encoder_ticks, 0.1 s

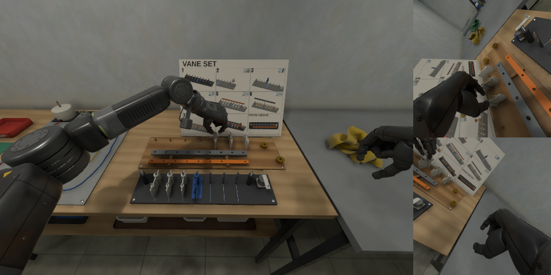R joints 149 93 -111 128 -97 84 -144, 400 -383 972, 0 -1 -100, 100 -1 0, 21, tips 15 21 124, 15 72 125, 6 43 74, -10 40 66, -21 39 59. L joints 96 18 -77 72 95 -58 -40, 618 -37 894, 26 -6 -96, -8 99 -8, 5, tips 15 -32 124, 16 -61 125, 6 -44 74, -10 -40 66, -21 -40 59. Torso joints 178. Base. Head 0 32. Camera 169 -2 1265, 74 0 -67, 0 -100 0
3744,3104,781,3502,947,2999,408,21,15,21,124,15,72,125,6,43,74,-10,40,66,-21,39,59,3137,2256,1170,2871,3130,1394,1597,5,15,-32,124,16,-61,125,6,-44,74,-10,-40,66,-21,-40,59,178,0,0,2048,2048,2413

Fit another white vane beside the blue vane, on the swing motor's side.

3744,3104,781,3502,947,2998,408,21,15,21,124,15,72,125,6,43,74,-10,40,66,-21,39,59,3117,2262,1165,2885,3115,1410,1600,3,15,-34,124,16,-59,125,6,-44,74,-10,-40,66,-21,-40,59,178,0,0,2048,2048,2413
